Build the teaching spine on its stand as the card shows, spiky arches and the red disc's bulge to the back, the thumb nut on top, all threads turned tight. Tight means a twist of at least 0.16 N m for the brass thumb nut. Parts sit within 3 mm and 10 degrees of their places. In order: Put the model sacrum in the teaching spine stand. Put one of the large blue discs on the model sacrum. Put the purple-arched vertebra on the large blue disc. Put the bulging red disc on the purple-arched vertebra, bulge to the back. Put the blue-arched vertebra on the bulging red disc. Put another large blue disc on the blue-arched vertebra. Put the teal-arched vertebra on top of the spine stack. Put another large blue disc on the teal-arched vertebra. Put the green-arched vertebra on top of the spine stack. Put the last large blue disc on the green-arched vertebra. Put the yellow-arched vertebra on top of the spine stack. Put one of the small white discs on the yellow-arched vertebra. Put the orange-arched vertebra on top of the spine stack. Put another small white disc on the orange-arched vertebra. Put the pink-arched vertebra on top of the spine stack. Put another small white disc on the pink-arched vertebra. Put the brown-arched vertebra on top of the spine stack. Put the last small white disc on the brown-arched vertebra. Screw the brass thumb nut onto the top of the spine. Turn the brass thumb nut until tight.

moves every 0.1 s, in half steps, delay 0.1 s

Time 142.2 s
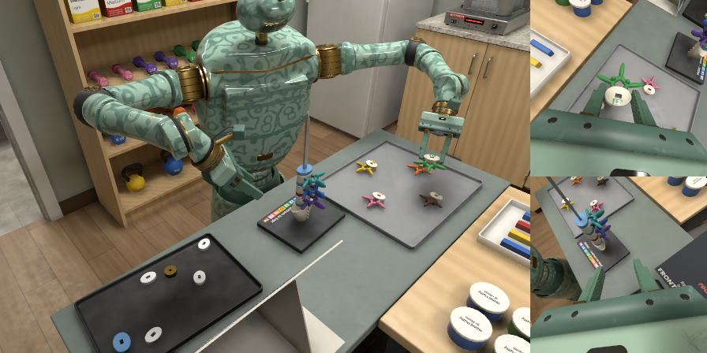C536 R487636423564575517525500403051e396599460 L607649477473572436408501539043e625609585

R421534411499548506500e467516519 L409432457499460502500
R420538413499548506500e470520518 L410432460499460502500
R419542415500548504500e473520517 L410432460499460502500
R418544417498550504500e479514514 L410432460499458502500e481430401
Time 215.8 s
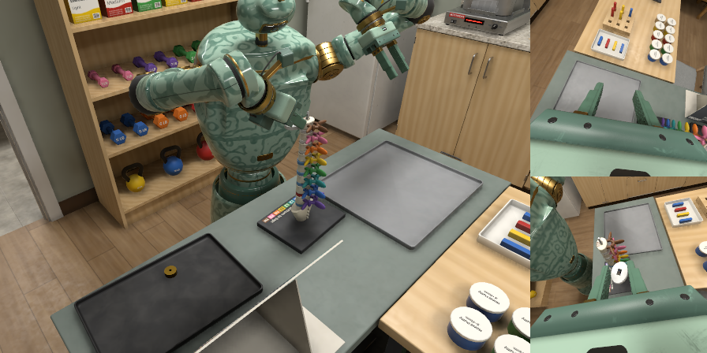C536 R513597440545565561581499441030e438586452 L583595493550573454432500426053e611569563

R501500557502450501500
R501502544502460501500
R502502526502478501500
hold
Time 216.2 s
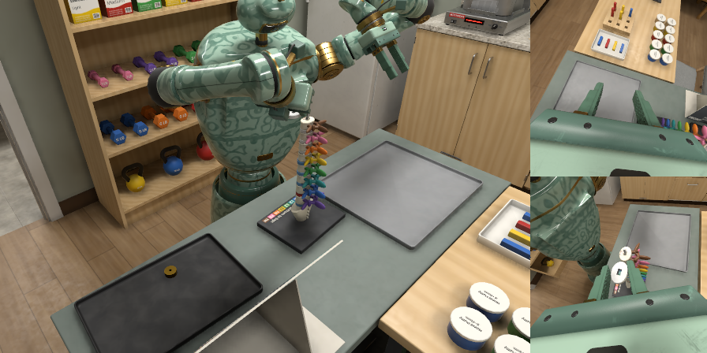C536 R514597450524564573595499470030e446583453 L583595493550573454432500426053e611569563

hold
hold
R509500512
R518500521499498502500e504498502
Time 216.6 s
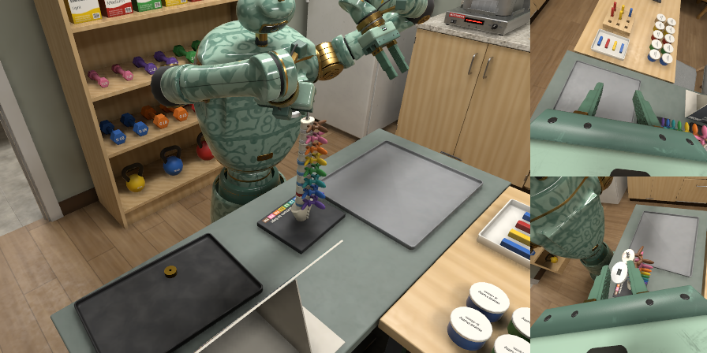C536 R514597451523564573596500470030e446584453 L583595493550573454432500426053e611569563

R527502530e510498503
R529502534500500500500e510502499
R528502531e507504499
R523502524
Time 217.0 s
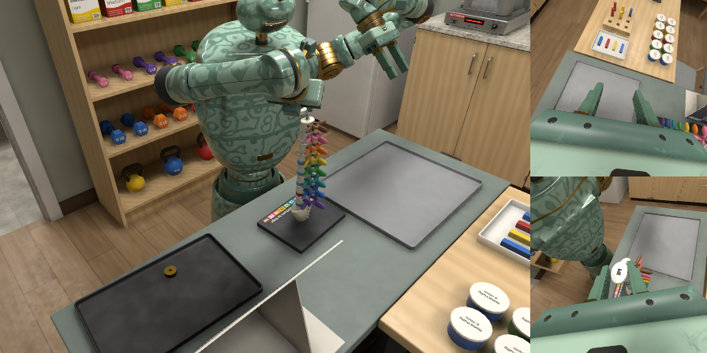C536 R519598457522564573596500472030e448584453 L583595493550573454432500426053e611569563

R514504517
R506508510
R502510505
R500512504
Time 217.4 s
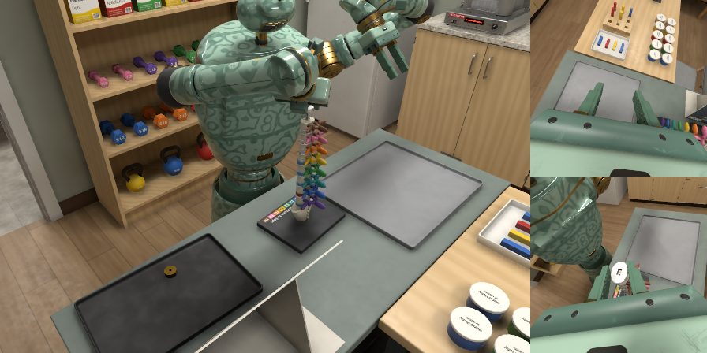C536 R522599460522564574596500471030e448585453 L583595493550573454432500426053e611569563

R500512504
R499510502
R499506502
hold
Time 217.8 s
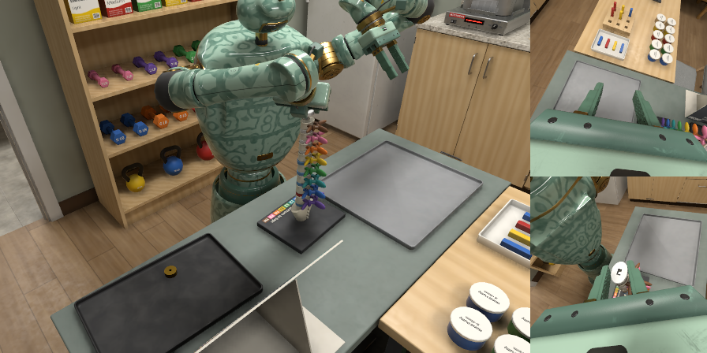C536 R522602461522564574596500471030e447586452 L583595493550573454432500426053e611569563

hold
hold
R500502500
R500508500
R499512502
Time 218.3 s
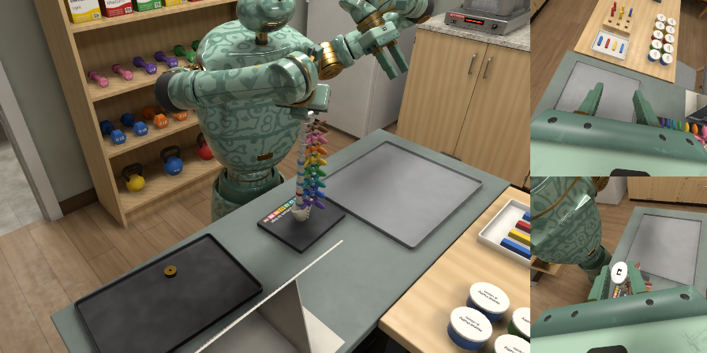C536 R522603461522564574596500471030e447587452 L583594493550573454432500426053e611569563

R497514501
R498512499
R500510500
R499506502
